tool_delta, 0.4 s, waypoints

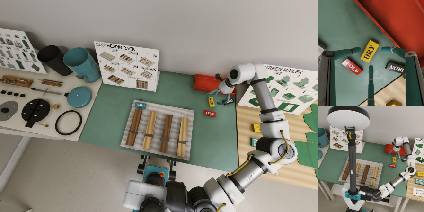R 382 760 347, 0 100 0, 100 0 5, 66, tips 0 -39 200, 34 20 200, -34 20 199. Base. Camera 1635, -1 93 36, 100 1 0

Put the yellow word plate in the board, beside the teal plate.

R495503542500500496501t500500500i500499500m500500501 B500500500
